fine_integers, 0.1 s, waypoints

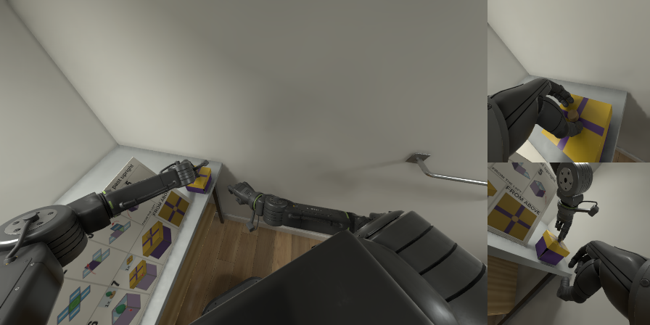R 432 -141 97, 47 17 -87, 81 30 50, 11, tips 14 23 90, 14 56 92, 5 36 62, -8 34 56, -18 33 50. L 614 -34 101, 17 -30 -94, -96 -26 -9, 37, tips 14 -14 103, 20 -63 106, 5 -63 105, -9 -35 54, -18 -33 49. Base. Head -26 49. Camera 123 -35 666, 59 -29 -75, -44 -90 0
43161,-14126,9719,15831,22810,6123,1107,1426,2251,9036,1430,5591,9202,506,3644,6210,-819,3403,5564,-1797,3293,4996,61435,-3368,10095,23413,-18217,4880,3674,1374,-1374,10336,1971,-6274,10563,522,-6342,10480,-867,-3489,5405,-1829,-3265,4944,0,0,0,-4508,8486

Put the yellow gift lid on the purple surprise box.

43172,-14072,9718,15817,22892,6102,1123,1436,2170,9049,1494,5587,9136,475,3678,6150,-820,3407,5576,-1758,3294,4921,60937,-3277,15016,23418,-18239,4882,3787,1186,-1409,10489,2018,-6212,10525,525,-6291,10483,-862,-3417,5576,-1803,-3265,4954,10,82,-11,-4334,8430
